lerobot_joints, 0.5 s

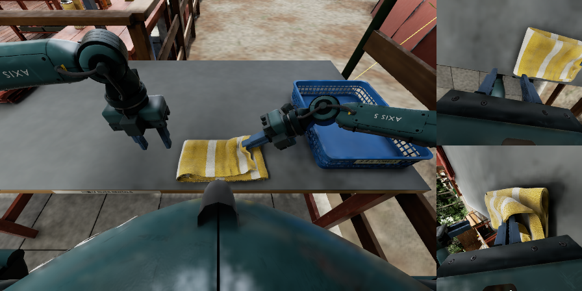R joints 76 54 -97 105 -54 39 24, 426 -84 834, 0 79 -61, 0 -61 -79, 3. L joints 97 49 -95 122 -84 83 -108, 375 152 904, 0 -9 -100, 0 -100 9, 49. Torso joints 321. Base. Head 0 52. Camera 104 0 1242, 62 0 -79, 0 -100 0
{"right_j1.pos": 76.0, "right_j2.pos": 54.3, "right_j3.pos": -97.3, "right_j4.pos": 105.5, "right_j5.pos": -54.4, "right_j6.pos": 39.0, "right_j7.pos": 23.9, "right_grip.pos": 3, "left_j1.pos": 97.1, "left_j2.pos": 49.2, "left_j3.pos": -95.1, "left_j4.pos": 121.9, "left_j5.pos": -84.0, "left_j6.pos": 82.8, "left_j7.pos": -107.6, "left_grip.pos": 45, "t1.pos": 321.2, "forward.pos": 0.0, "left.pos": 0.0, "turn_left.pos": 0.0, "pan.pos": 0.0, "tilt.pos": 52.0}

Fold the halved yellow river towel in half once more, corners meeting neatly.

{"right_j1.pos": 78.2, "right_j2.pos": 55.0, "right_j3.pos": -98.8, "right_j4.pos": 105.6, "right_j5.pos": -56.9, "right_j6.pos": 40.8, "right_j7.pos": 26.3, "right_grip.pos": 0, "left_j1.pos": 97.1, "left_j2.pos": 49.2, "left_j3.pos": -95.1, "left_j4.pos": 121.9, "left_j5.pos": -84.0, "left_j6.pos": 82.8, "left_j7.pos": -107.7, "left_grip.pos": 45, "t1.pos": 321.2, "forward.pos": 0.1, "left.pos": 0.2, "turn_left.pos": 0.0, "pan.pos": 0.0, "tilt.pos": 52.0}
